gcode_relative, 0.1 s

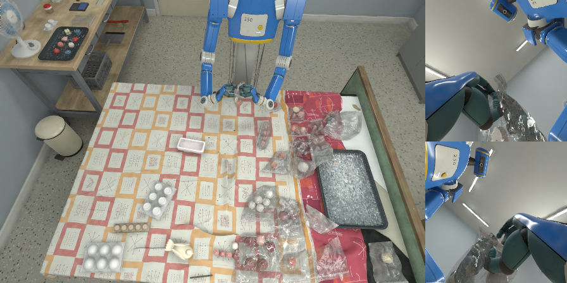R 479 -72 983, -1 100 0, 0 0 100, 16, tips 17 25 106, 17 69 107, 6 43 75. L 480 -72 985, 2 -100 0, 0 0 -100, 0, tips 17 -43 104, 20 -55 106, 6 -45 63. Base. Camera 1497 -142 2072, -51 -4 -86, -7 100 -1

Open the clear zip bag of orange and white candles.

T1 G91 G1 X-0.1 Y0.6 Z0.4 A0.0 B0.0 C0.0 S16.4
T2 G91 G1 X0.0 Y0.3 Z0.0
